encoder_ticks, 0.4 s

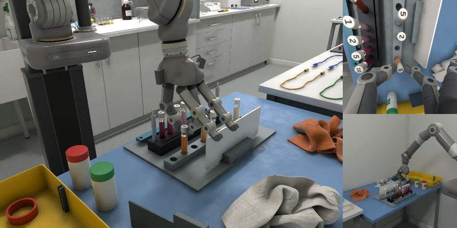R joints -18 39 -8 97 -3 42 -15, 659 128 111, 14 3 -99, 97 18 14, 15, tips 0 -20 176, 30 124 158, 0 19 179, -30 124 158. Torso joints 775. Camera 1157 -250 435, -75 51 -42, 57 82 -2
1842,2488,1958,3156,2014,2530,1876,15,0,-20,176,30,124,158,0,19,179,-30,124,158,775

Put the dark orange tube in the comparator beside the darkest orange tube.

1833,2443,1951,3170,1997,2565,1874,0,0,-12,173,30,114,166,0,3,173,-30,114,166,775
